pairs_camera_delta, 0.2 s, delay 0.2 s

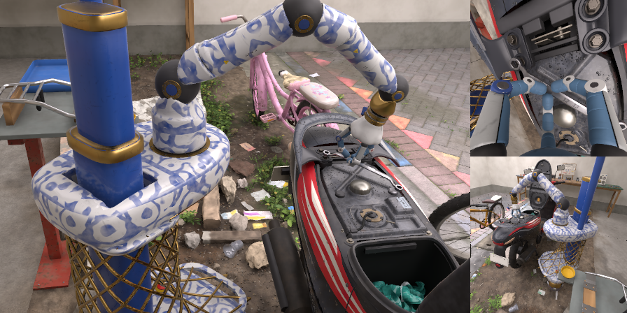R 326 9 1334, -30 72 63, 75 58 -32, 11, tips 0 -12 130, 13 6 133, -13 6 133. Base. Camera 705, 3 -87 -49

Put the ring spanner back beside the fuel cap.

position x=+0 y=-4 z=-3 rotation rx=-1.2 ry=+0.6 rz=-1.2 grip=-11 thumb thumb_x=+0 thumb_y=+0 thumb_z=+0 index index_x=-6 index_y=-1 index_z=-3 middle middle_x=+6 middle_y=-2 middle_z=-3
